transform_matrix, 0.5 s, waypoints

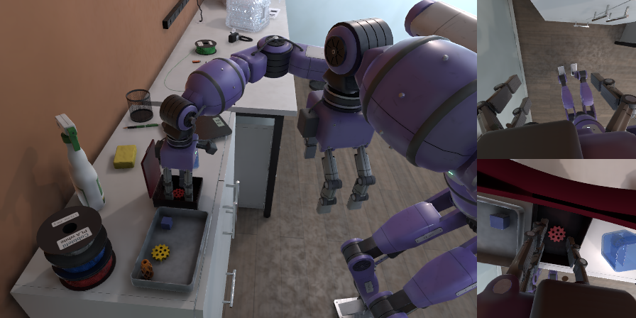R 736 -167 34, 6 -2 -100, -26 -97 1, 45. L 477 107 279, 0 0 -100, 0 -100 0, 128. Camera 719 506 688, -16 -75 -64, -98 18 3
right matrix: 0.964 -0.258 0.058 0.736 -0.257 -0.966 -0.021 -0.167 0.062 0.005 -0.998 0.034; gripper: 0.045
left matrix: 1.000 0.001 0.000 0.477 0.001 -1.000 0.000 0.107 0.000 0.000 -1.000 0.279; gripper: 0.128

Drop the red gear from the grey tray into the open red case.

right matrix: 0.964 -0.258 0.064 0.721 -0.257 -0.966 -0.016 -0.166 0.066 -0.001 -0.998 0.110; gripper: 0.085
